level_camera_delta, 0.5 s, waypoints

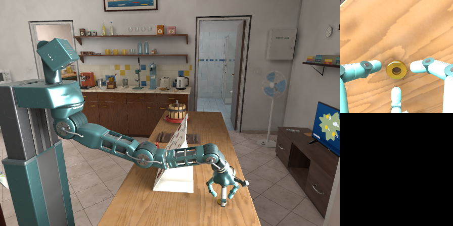R 224 616 775, 0 100 1, -95 0 -32, 55, tips 0 -37 143, 30 18 141, -31 18 140. Base. Camera 635, 0 28 96, 100 0 0

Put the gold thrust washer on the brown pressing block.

R500520500500500500499t500502497i500500500m500500500 B500500500
